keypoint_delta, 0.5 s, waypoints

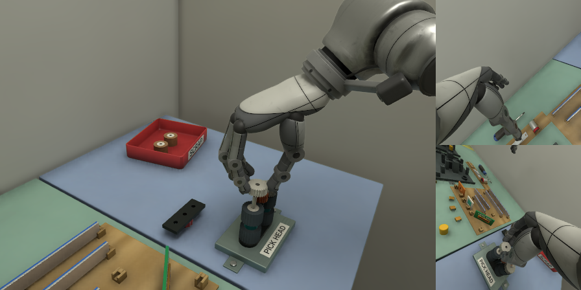R 67 252 370, -1 100 0, -100 -1 5, 21, tips 15 30 134, 25 67 136, 6 68 136, -11 61 131. L -327 119 156, 0 100 0, 74 0 -68, 104, tips 9 10 133, 25 -112 135, 6 -113 135, -11 -113 131. Base. Camera 1220, 3 48 88, 100 -5 0

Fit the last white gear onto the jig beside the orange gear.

R498514500485499501515500500t499505499i500497500m500499500r500500500 L500500500 B500500500
